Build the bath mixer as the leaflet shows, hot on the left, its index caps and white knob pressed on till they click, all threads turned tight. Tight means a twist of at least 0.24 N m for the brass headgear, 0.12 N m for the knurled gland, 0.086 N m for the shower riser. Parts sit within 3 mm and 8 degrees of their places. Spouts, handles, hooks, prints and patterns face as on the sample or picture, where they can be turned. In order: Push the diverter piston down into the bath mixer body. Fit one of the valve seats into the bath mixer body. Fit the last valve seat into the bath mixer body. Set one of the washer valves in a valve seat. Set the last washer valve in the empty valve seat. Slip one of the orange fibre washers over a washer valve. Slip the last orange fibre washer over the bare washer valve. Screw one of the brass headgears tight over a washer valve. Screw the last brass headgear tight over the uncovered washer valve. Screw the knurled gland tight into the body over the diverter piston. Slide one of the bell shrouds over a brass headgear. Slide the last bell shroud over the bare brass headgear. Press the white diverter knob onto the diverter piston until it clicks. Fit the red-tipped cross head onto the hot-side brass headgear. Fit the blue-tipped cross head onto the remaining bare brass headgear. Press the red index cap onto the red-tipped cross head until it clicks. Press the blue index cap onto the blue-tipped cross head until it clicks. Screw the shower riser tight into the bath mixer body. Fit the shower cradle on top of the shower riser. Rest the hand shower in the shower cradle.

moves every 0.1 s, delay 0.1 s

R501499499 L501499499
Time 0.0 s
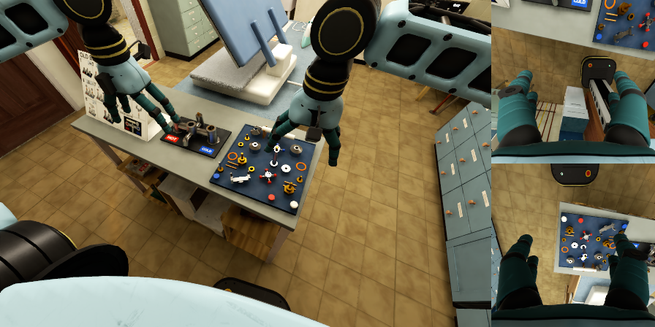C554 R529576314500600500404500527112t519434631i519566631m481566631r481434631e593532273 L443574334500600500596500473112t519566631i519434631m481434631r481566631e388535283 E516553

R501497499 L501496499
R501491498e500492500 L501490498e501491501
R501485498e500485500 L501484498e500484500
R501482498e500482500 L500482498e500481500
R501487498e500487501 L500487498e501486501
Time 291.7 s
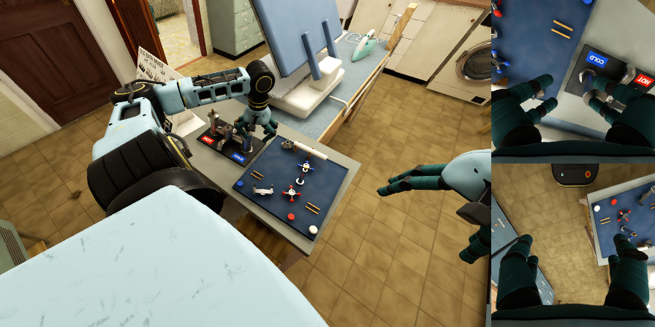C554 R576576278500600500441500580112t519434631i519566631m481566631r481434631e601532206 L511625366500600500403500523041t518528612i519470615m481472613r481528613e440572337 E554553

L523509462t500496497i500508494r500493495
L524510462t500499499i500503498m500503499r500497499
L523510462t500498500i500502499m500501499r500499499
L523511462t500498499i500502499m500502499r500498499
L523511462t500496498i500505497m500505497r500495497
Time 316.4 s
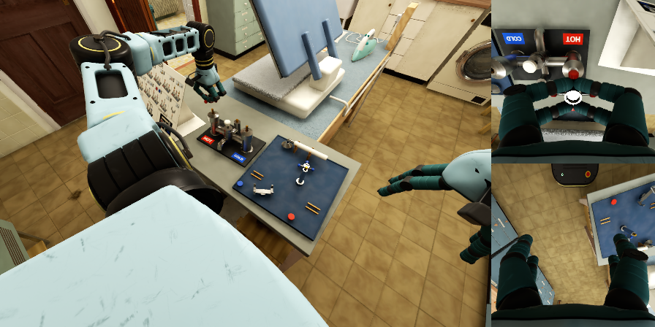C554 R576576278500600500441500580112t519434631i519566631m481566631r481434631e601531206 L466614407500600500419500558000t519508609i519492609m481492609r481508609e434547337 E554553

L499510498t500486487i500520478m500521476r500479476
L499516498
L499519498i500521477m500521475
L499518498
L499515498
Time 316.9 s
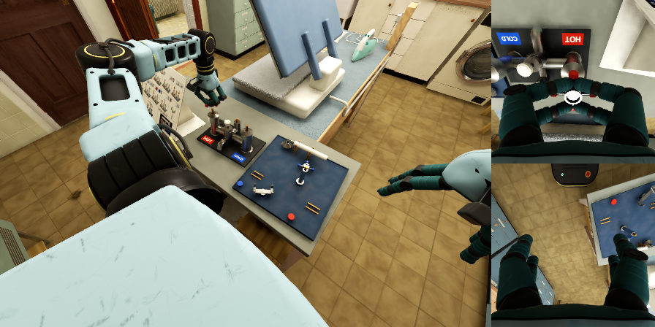C554 R576576278500600500441500580112t519434631i519566631m481566631r481434631e601531206 L466620407500600500419500558000t519508609i519493609m481492609r481508609e435552338 E554553

L500510497
hold
hold
hold
L499500499
hold
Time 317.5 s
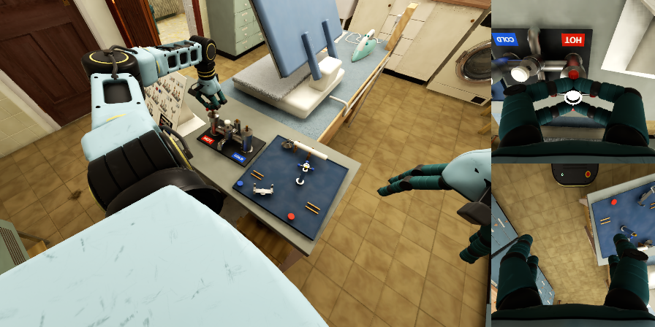C554 R576576278500600500441500580112t519434631i519566631m481566631r481434631e601532206 L466622407500600500419500558000t519508609i519493609m481492609r481508609e435553338 E554553

hold
L499503499
L499506500
L499508500
L499511500
L499513500
L499512500
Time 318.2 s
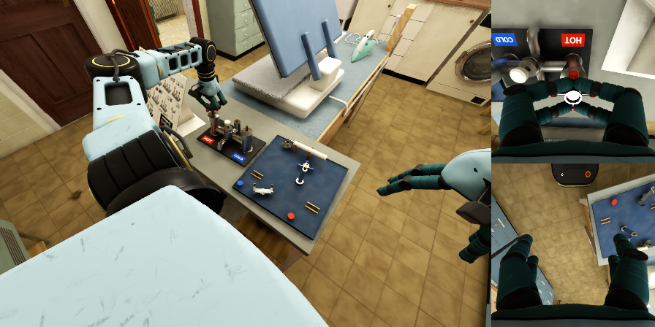C554 R576576278500600500441500580112t519434631i519566631m481566631r481434631e601532207 L466624408500600500419500558000t519508609i519493609m481492609r481508609e435556339 E554553

L499512500
L499511500
hold
Lt500485486m500521477r500479477
hold
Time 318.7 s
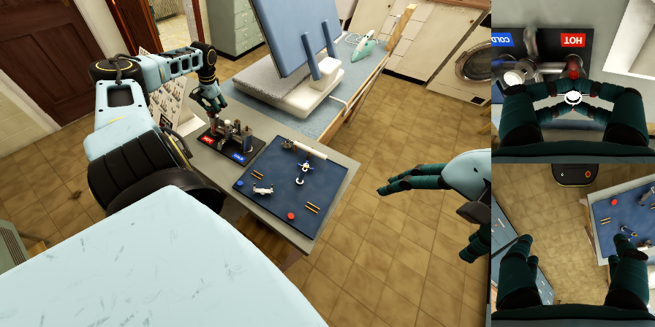C554 R576576278500600500441500580112t519434631i519566631m481566631r481434631e601532207 L466626408500600501419499558000t519508609i519493609m481492609r481508609e435558339 E554553

hold
L499504500t500492494i500512490m500512490r500487490
L499500500t500501500i500501500m500500499r500500499
Lt500502500i500498500m500498500r500502500
Lt500505500i500495500m500495500r500505500
Lt500508500i500491500m500492500r500509500
L499499499i500491500m500492500r500507500
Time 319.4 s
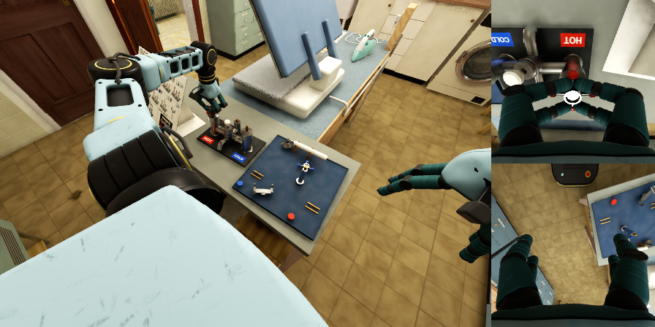C554 R576576278500600500441500580112t519434631i519566631m481566631r481434631e601531206 L466626407500600500419500558005t519511609i519490609m481489609r481511609e435557338 E554553

Lt500504500i500493500m500493500
Li500498500m500497500r500501500
Lm500501500
hold
L499498496i500501500
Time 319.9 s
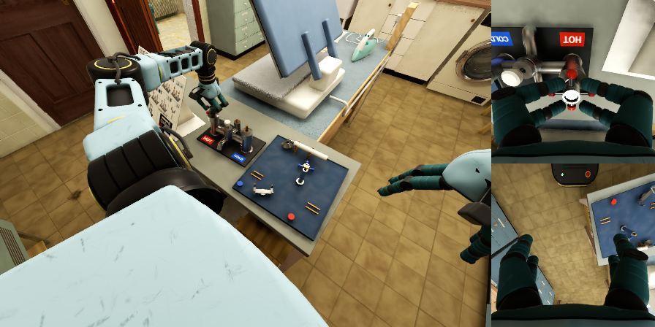C554 R576576278500600500441500580112t519434631i519566631m481566631r481434631e601531206 L466626407500600500419500558017t519516609i519483609m481483609r481516609e435557338 E554553

hold
L499498496
hold
hold
hold
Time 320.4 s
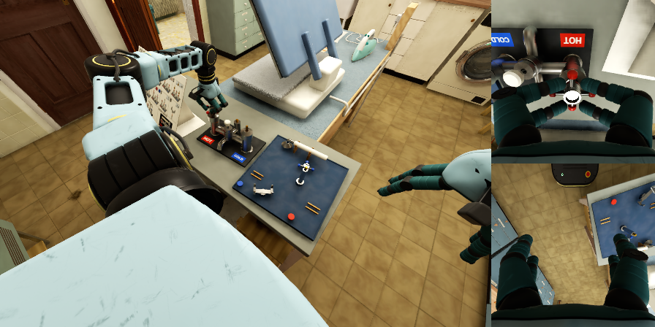C554 R576576278500600500441500580112t519434631i519566631m481566631r481434631e601531206 L466626407500600500419500558016t519516609i519484609m481484609r481516609e435555338 E554553

L499491497
L502484496500498500500
L511479491500488500500
L523480484500476500500
L535484477500462500500
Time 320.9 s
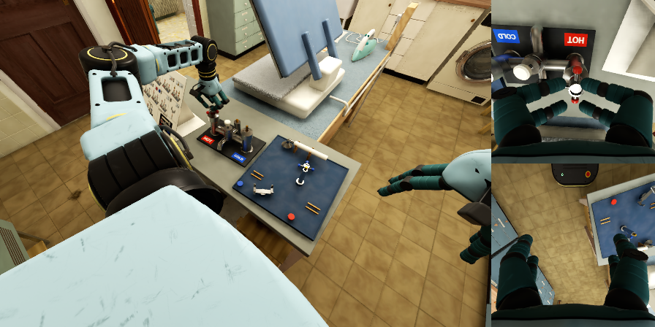C554 R576576278500600500441500580112t519434631i519566631m481566631r481434631e601531206 L469621405500600500412499548016t519516609i519484609m481484609r481516609e435550338 E554553

L544490472500453500500
L550496469500446499500
L553500468500443499500e508544502
L554503467500441499500
L555505467500441499500
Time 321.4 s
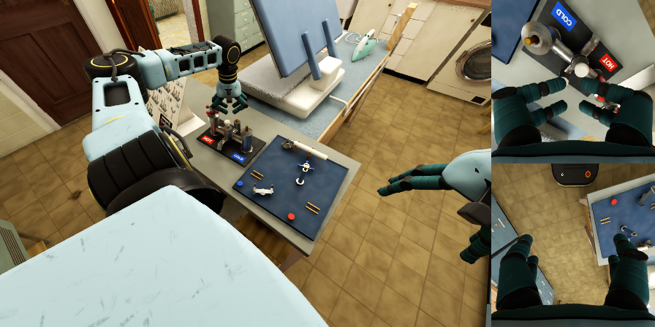C554 R576576278500600500441500580112t519434631i519566631m481566631r481434631e601531206 L490619393499600500403499475016t519516609i519484609m481484609r481516609e436560338 E554553

L556507467500441499500
L557509467500441499500
L557510467500441500500
L556511467500441500500
L556513467500441500500
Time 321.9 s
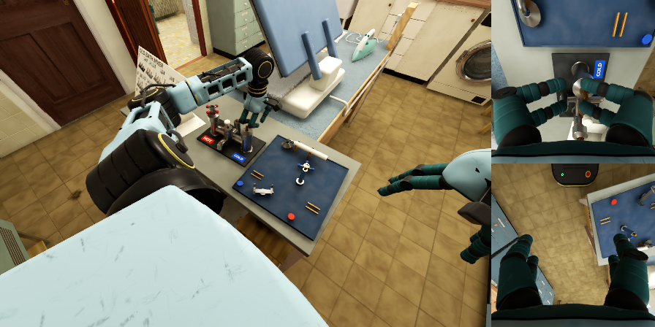C554 R576576278500600500441500580112t519434631i519566631m481566631r481434631e601531206 L513623380499600500456499410016t519516609i519484609m481484609r481516609e449578339 E554553

L555515467500441499500
L555517468501441499500
L555519467501441499500
L555521467500441500500
L554523467500442500500
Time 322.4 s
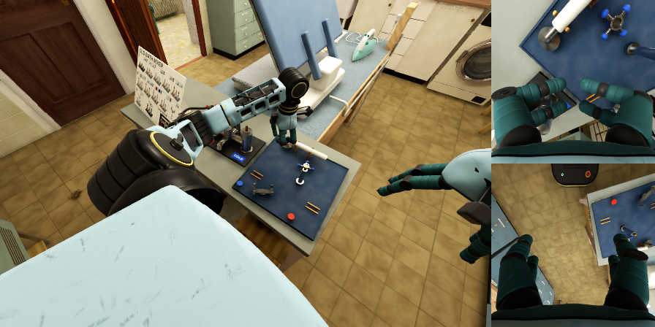C554 R575576278500600500441500580112t519434631i519566631m481566631r481434631e600531206 L537631367499600499539500408016t519516609i519484609m481484609r481516609e469591335 E554553

L551526469500445500500
L547529472501450499500
L538530477501459499500
L529529482501468499500
L518526488501480500500
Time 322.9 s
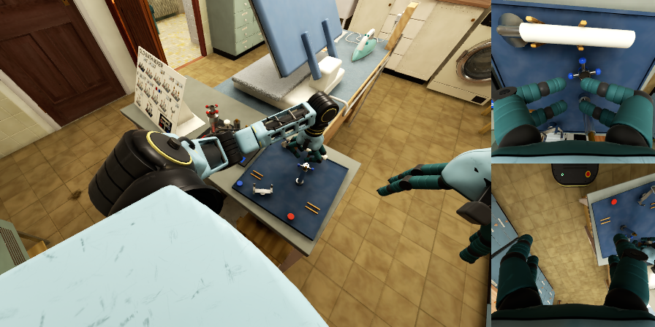C554 R575576278500600500441500580112t519434631i519566631m481566631r481434631e600531206 L555643357500600499588500453016t519516609i519484609m481484609r481516609e486598326 E554553

L509521493501488500500
L503513496
hold
hold
hold
